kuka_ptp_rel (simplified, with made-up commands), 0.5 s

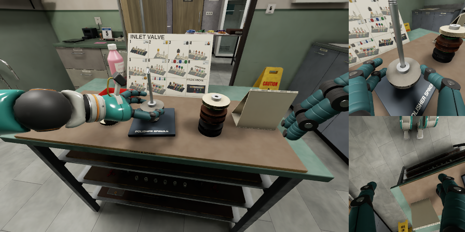R joints 98 56 -83 122 91 -79 -3, 370 -107 194, 0 0 -100, 0 100 0, 126, tips 0 -75 146, 12 74 147, -12 74 147. L joints 2 56 -27 121 -16 -27 147, 454 261 85, 88 -27 -38, -33 -94 -11, 71, tips 0 35 146, 12 -59 147, -12 -47 147. Torso joints 467. Base. Camera 184 41 304, 70 38 -60, 47 -88 0

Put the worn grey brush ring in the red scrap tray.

L: PTP_REL {A1 2.17, A2 9.40, A3 2.83, A4 10.14, A5 8.89, A6 -7.81, A7 1.24}
L: GRIP(56.7)
